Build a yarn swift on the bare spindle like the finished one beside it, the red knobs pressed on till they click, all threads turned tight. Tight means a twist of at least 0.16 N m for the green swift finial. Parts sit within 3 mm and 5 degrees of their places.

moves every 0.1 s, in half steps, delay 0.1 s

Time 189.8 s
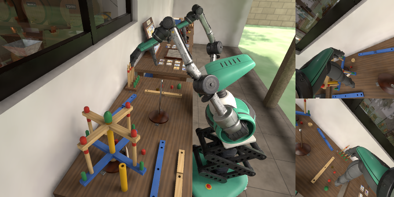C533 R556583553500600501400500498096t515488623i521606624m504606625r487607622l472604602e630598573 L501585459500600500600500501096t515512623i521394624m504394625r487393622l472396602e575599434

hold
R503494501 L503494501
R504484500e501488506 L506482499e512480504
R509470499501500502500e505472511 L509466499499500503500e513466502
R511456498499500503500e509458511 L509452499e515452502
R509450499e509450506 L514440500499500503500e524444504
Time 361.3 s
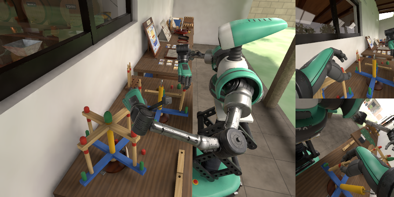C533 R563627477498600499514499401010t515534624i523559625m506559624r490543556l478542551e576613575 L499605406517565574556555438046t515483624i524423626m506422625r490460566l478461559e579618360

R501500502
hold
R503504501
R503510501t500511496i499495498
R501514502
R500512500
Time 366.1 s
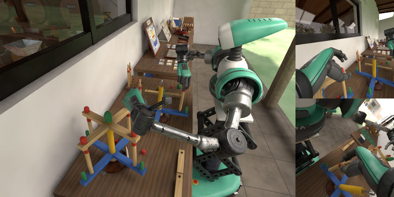C533 R562627476498600499514499401010t516534624i524560625m506559624r490543556l478542551e575613574 L499605406517565574556555438046t515483624i524423626m506422625r490460566l478461559e579618360

R500504500
R500508500
R500510500
R500512500
R500510500
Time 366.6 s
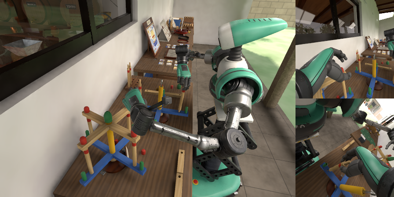C533 R562629476498600499514499401010t516534624i524560625m506559624r490543556l478542551e576614575 L499605406517565574556555438046t515483624i524423626m506422625r490460566l478461559e579618360

R500506500
hold
hold
R500506500
R498512501501500497500
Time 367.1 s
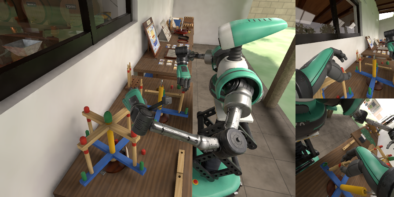C533 R561630476498600499514499401010t516534624i524560625m506559624r490543556l478542551e576614575 L499605406517565574556555438046t515483624i524423626m506422625r490460566l478461559e579618360

R498516501t499507498m500496499
R498514501t499506498i499498499m500497499
R498508501t500502500i500499500m500499500
R500502500t501500500i500501500m500500499
Rt501499500i500502500m500501500
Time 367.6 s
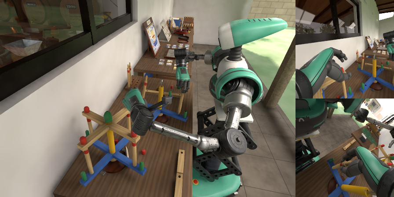C533 R561633476499600499514499401012t516533624i524560625m506559624r490543556l478542551e576616575 L499605406517565574556555438046t515483624i524423626m506422625r490460566l478461559e579618360

Rt500499500i500502500m500502500
R500500500i500502500m500502500
Rt500499500
Ri500501500m500501500r500499501l500499501
R500494500t500497500i500503500m500503501r500500503l500500503
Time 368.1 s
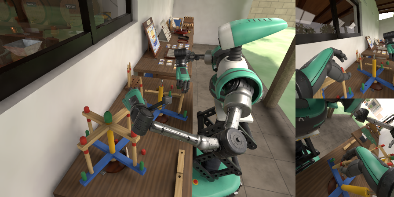C533 R561633476499600499514499401016t516531624i524563625m506562624r490543556l478542551e576616575 L499605406517565574556555438046t515483624i524423626m506422625r490460566l478461559e579618360

R500472500t499492500i500508500m500509501r500499504l500499504
R501448502501502497500t499492500r500497505l501498506
R500436504503514489500r500498506l501498503
R496440512503528482500i500502500m501503500r500500504e498460504
R478454533502540480500r500501503l500500502
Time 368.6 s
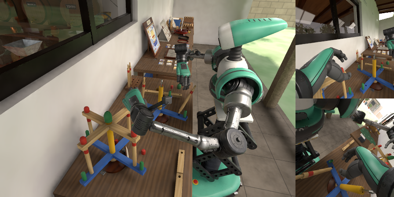C533 R561623477504600500507500400032t515523624i524570625m506570625r490540563l478540557e575609574 L499605406517565574556555438046t515483624i524423626m506422625r490460566l478461559e579618360

R459470556501548483500r500500502
R443488575501546490500
R432496584501540497500
R426500589501536502500r500499501
R426500589502534503500l501499501
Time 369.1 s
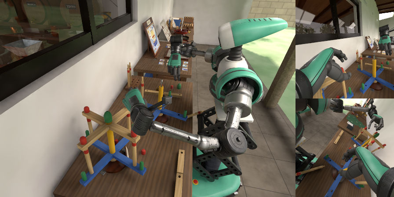C533 R549617494514599497469501405033t515523624i524571625m507572625r490541565l478540559e584607585 L499605406517565574556555438046t515483624i524423626m506422625r490460566l478461559e579618360

R427500590503536505500
R428500589503536505500e535490530
R428500589503536505500
R427500588502536503500
R427498588502536503500
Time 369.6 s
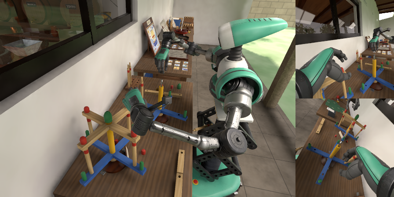C533 R529617517509599495441501419033t515523624i524571625m507572625r490540566l479539560e592606592 L499605406517565574556555438046t515483624i524423626m506422625r490460566l478461559e579618360

R427500588504536502500
R427500588505536504500
R427500588505536504500
R427500588505536504500
R427500588504536502500e492486495
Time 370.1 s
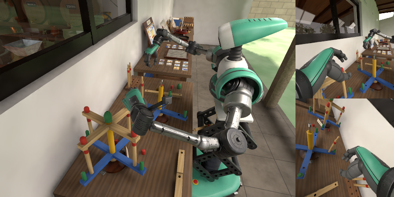C533 R508617542504600495416501446033t515523624i524571625m507572625r490540566l479539560e593605593 L499605406517565574556555438046t515483624i524423626m506422625r490460566l478461559e579618360

R426500586504536502500e488484491
R426498586505536504500
R426500586505536504500
R426500586504536502500
R426500586506536501500
